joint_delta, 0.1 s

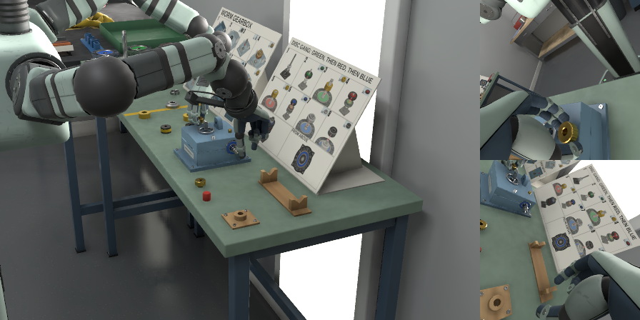R joints 162 72 27 117 50 -15 -79, 449 -312 172, 0 0 -100, 82 58 0, 20, tips 13 16 105, 13 62 105, 5 37 62, -9 34 55. L joints 120 9 24 76 -10 -70 -117, 487 84 92, 0 0 -100, 72 69 0, 28, tips 13 -19 104, 20 -60 105, 4 -59 105, -9 -36 47. Torso joints 754. Base. Camera -51 -1400 695, 37 83 -42, 92 -40 1

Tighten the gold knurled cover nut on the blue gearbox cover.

R501501500499501499499499t500500500i500500500m500500500r500500499 L531599560619599679614501t500501500i500500500m500500500r500501504 B500500500
